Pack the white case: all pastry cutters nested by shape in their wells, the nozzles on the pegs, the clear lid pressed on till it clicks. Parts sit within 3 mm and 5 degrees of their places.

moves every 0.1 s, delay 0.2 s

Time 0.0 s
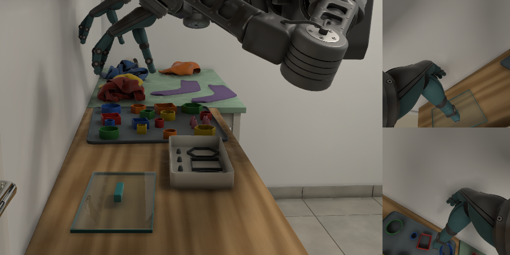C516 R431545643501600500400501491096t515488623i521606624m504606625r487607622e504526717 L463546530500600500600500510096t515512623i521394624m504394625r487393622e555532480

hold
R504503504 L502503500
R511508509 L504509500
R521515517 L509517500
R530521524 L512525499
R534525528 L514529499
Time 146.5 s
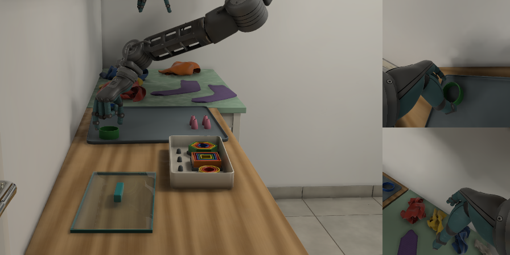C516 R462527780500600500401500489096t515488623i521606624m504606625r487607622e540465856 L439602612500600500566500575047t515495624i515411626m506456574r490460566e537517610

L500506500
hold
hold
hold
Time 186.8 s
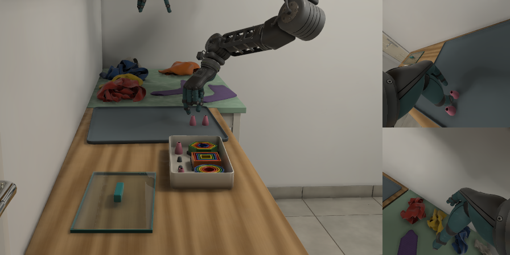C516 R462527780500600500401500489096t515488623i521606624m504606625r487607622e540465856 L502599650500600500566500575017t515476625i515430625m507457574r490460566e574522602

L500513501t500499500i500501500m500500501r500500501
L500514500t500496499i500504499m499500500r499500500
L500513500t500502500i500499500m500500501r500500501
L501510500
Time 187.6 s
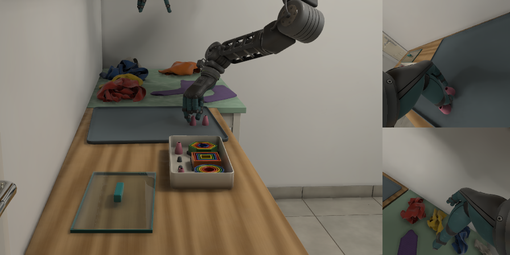C516 R462527780500600500401500489096t515488623i521606624m504606625r487607622e540465856 L502606650500600500566500576015t515474624i515432625m507457574r490460566e574524605

Lt500496500i500503500
hold
Lt500496500
Lt500496500i500503500
hold
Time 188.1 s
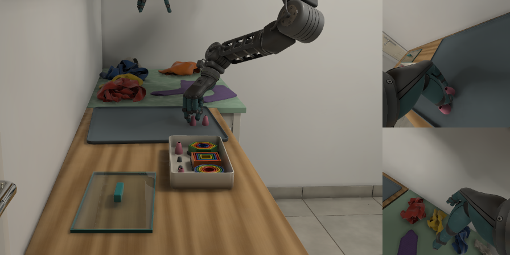C516 R462527780500600500401500489096t515488623i521606624m504606625r487607622e540465856 L502606650500600500566500576011t515472624i515434625m507457574r490460566e574524605

Lt500497500i500503500
Lt500497500i500503500
Lt500497500i500503500
Lt499496500i500504500
Lt500498499i500502499
Lt501494498i501506498m500500498r500500497
Lm500500497
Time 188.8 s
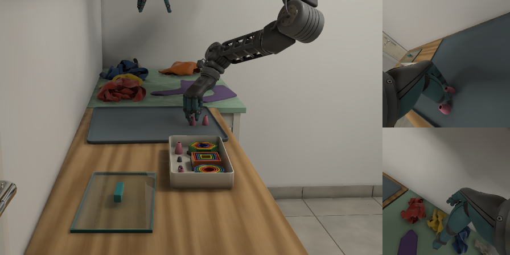C516 R462527780500600500401500489096t515488623i521606624m504606625r487607622e540465856 L502606650500600500566500576004t515466625i515438626m507457574r490460566e574524605

L500498500t501493498r500500497
L500488500m500500497r500500497
L500477498i501506499m500500497r500500497e498492490
L498469487500497500500m500500497r500500497e499486483
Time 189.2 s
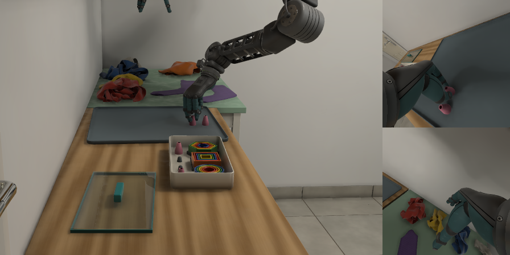C516 R462527780500600500401500489096t515488623i521606624m504606625r487607622e540465856 L502605650500600500566500576003t516466624i516439625m507457571r490460562e574524604

L496468473500494500500t500494499m500500497r500500497e501481478
L494478458500492499500e503477476
L494491449500492499500m500500497r500499498e504475476
L493498445500491500500e504475478
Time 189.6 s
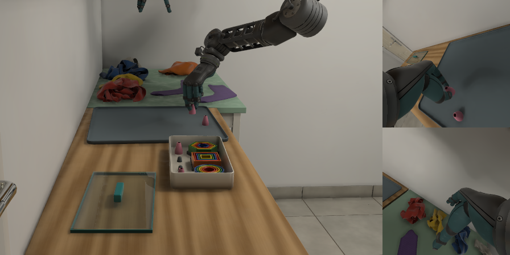C516 R462527780500600500401500489096t515488623i521606624m504606625r487607622e540465856 L501594643500600500562500579003t515466624i516439625m507457568r490460559e574519598

L493500444500491500500e504475480
L493500444500491500500m500499499r499499499e502476482
L493500443499491500500e501477484
L493500444499491500500
